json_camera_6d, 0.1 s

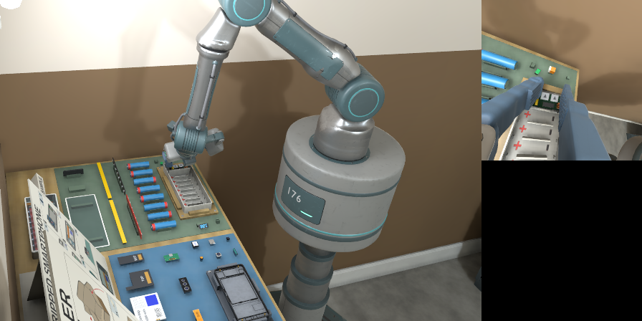R -174 -8 1621, -19 21 96, 94 -24 24, 33. Base. Camera 958, 13 -82 -55
{"arm": {"position": [-0.174, -0.008, 1.621], "rotation": [-0.281, -0.948, 0.149, 0.941, -0.242, 0.238], "gripper": 0.033}, "base": [0.000, 0.000, 0.000]}

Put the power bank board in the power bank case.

{"arm": {"position": [-0.173, -0.015, 1.617], "rotation": [-0.282, -0.948, 0.149, 0.941, -0.242, 0.238], "gripper": 0.033}, "base": [0.000, 0.000, 0.000]}
